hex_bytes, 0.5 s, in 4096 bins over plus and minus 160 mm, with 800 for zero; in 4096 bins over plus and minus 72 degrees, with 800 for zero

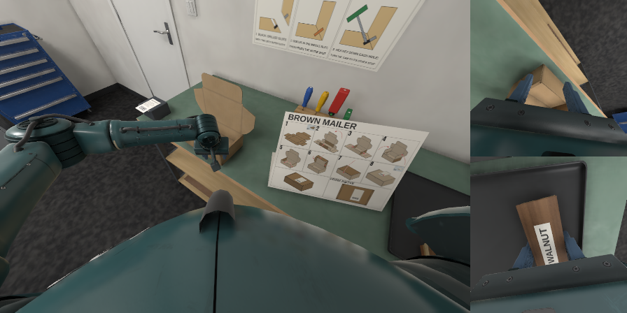R 641 567 41, 9 99 -5, -47 0 -88, 52. L -77 477 381, -1 95 31, -100 0 -1, 60. Base. Head -4 51. Camera 585, 0 78 62, 100 0 0

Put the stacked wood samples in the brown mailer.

7F18005C18008008009AF800800800800800800737800800800800800
